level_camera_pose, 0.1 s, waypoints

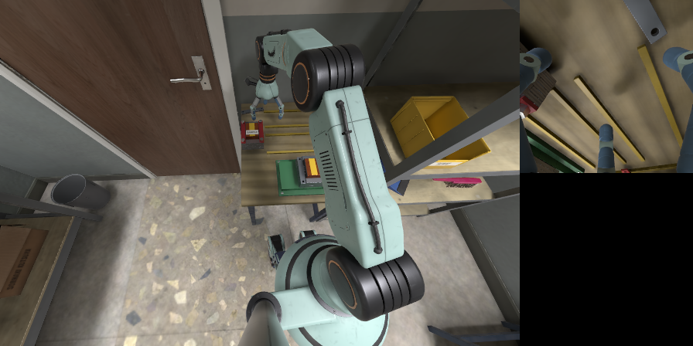R 29 591 580, 1 100 -10, 84 5 55, 117, tips 0 -65 147, 58 34 147, -58 34 147. Base. Camera 1492, 0 91 42, 100 0 0
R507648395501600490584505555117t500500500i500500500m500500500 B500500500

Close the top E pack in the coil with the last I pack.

R506647396502600491577504564093t500510500i487492500m512493500 B499500500
